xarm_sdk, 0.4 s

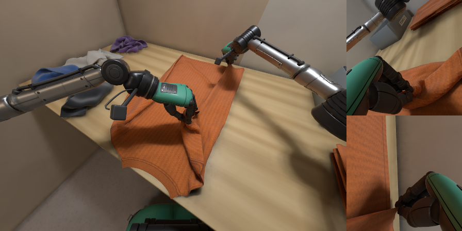R 815 -303 44, 29 -51 -81, 93 34 11, 0, tips 14 45 123, 23 52 126, 5 45 124, -13 47 121, -27 49 109. L 428 -42 61, 1 -33 -94, 3 94 -33, 0, tips 15 -40 124, 22 -52 126, 2 -49 126, -12 -47 122, -27 -49 109. Base. Head 0 34. Camera 213 0 347, 62 0 -78, 0 -100 0
right.set_servo_cartesian([814.8, -303.4, 44.1, 171.9, 35.0, 105.5])
right.set_gripper_position(0)
right.move_thumb(14.5, 45.0, 123.1)
right.move_index(22.7, 51.7, 126.1)
right.move_middle(4.9, 44.6, 124.0)
right.move_ring(-12.7, 46.6, 121.2)
right.move_little(-27.2, 49.0, 109.4)
left.set_servo_cartesian([427.7, -41.7, 60.9, -160.7, 0.9, 178.4])
left.set_gripper_position(0)
left.move_thumb(14.8, -39.9, 124.0)
left.move_index(21.8, -51.7, 126.1)
left.move_middle(2.1, -49.2, 125.7)
left.move_ring(-12.2, -47.2, 121.9)
left.move_little(-27.4, -49.1, 109.3)
base.move(0.0, 0.0, 0.0)
head.move(0.0, 34.5)

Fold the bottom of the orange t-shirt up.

right.set_servo_cartesian([816.8, -300.3, 41.1, 172.0, 35.0, 105.1])
right.move_thumb(21.3, 83.1, 98.0)
right.move_index(17.6, 23.9, 111.1)
right.move_middle(5.1, 35.8, 118.5)
right.move_ring(-12.7, 46.4, 121.1)
right.move_little(-27.6, 49.4, 109.4)
left.set_servo_cartesian([430.0, -37.9, 56.5, -160.2, 0.9, 178.4])
left.move_thumb(21.7, -81.0, 98.9)
left.move_index(18.1, -24.5, 112.0)
left.move_middle(5.6, -36.3, 118.2)
left.move_ring(-12.1, -47.4, 121.9)
left.move_little(-27.4, -49.8, 109.3)
base.move(0.0, -0.2, 0.0)
